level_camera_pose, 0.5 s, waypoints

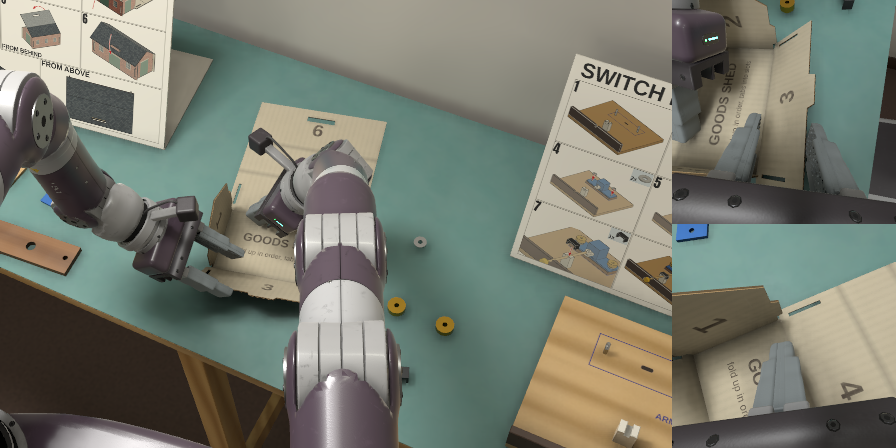R -140 1202 806, -54 80 26, 43 0 90, 0. L -176 1164 690, 69 72 -5, -25 18 -95, 45. Base. Camera 2082, -2 84 55, 100 3 0
R465800451446580526543500590000 L456791423569572495475518405045 B500500500

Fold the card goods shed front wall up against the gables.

R464802450447581525543501590000 L459788429566574486476503403023
